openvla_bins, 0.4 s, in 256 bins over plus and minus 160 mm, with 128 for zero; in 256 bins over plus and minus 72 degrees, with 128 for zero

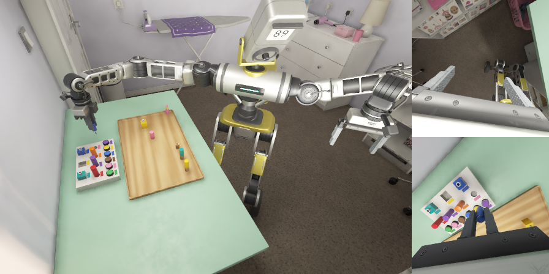R -502 -51 975, -3 74 67, 2 -67 74, 19. L 477 26 715, -3 74 67, -95 -23 21, 110. Base. Camera 781, 3 -74 -67

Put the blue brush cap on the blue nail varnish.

128 128 128 128 128 128 1 128 128 128 128 128 128 255 148 128 129
